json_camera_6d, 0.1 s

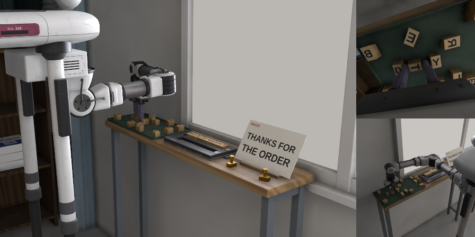R -183 -12 2162, 0 97 25, 57 21 -80, 39. Base. Camera 564, 0 -97 -25
{"arm": {"position": [-0.183, -0.012, 2.162], "rotation": [0.825, -0.142, 0.547, 0.565, 0.210, -0.798], "gripper": 0.039}, "base": [0.000, 0.000, 0.000]}

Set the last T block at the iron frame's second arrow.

{"arm": {"position": [-0.182, -0.012, 2.162], "rotation": [0.825, -0.143, 0.547, 0.565, 0.210, -0.798], "gripper": 0.000}, "base": [0.000, 0.000, 0.000]}
